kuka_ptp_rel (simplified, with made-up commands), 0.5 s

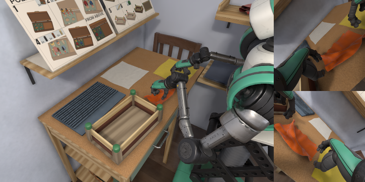R joints -14 43 -3 138 19 -70 30, 393 -240 881, 9 -2 -100, 99 7 9, 36, tips 15 21 124, 24 72 125, 6 72 125, -10 40 66, -21 39 59. L joints 29 18 -51 116 6 -84 38, 431 -25 878, 5 0 -100, -95 32 -5, 35, tips 15 -22 124, 24 -72 125, 6 -72 125, -10 -40 66, -21 -39 59. Torso joints 286. Base. Camera 177 732 1585, 35 -67 -65, -89 -46 0

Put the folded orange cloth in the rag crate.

R: PTP_REL {A1 -9.26, A2 -4.49, A3 -1.41, A4 0.30, A5 -16.25, A6 14.22, A7 2.33}
R: GRIP(35.6)
L: PTP_REL {A1 -5.03, A2 4.04, A3 -4.12, A4 1.93, A5 -12.09, A6 10.89, A7 4.15}
L: GRIP(35.6)
